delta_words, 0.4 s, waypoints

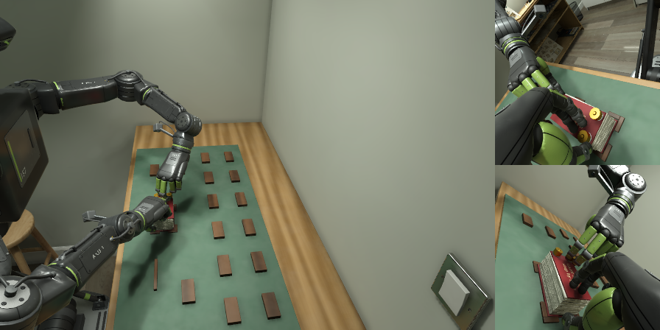R -223 704 790, 15 89 44, 28 -46 84, 34, tips 15 22 124, 24 71 125, 6 71 125, -10 40 66, -21 39 59. L -206 687 900, 0 100 0, 38 0 93, 20, tips 17 -29 124, 24 -64 125, 6 -65 125, -10 -41 61, -21 -40 56. Base. Camera 1587, 3 53 84, 100 -6 0

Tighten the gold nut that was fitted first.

R down 4 near 1 tipnear 1 close 1t500500500m500498500r500500500l500500500 L up 1 away 2 ccw 36 open 1t499500500i499499500m500501500r500502503l500500502 B500500500
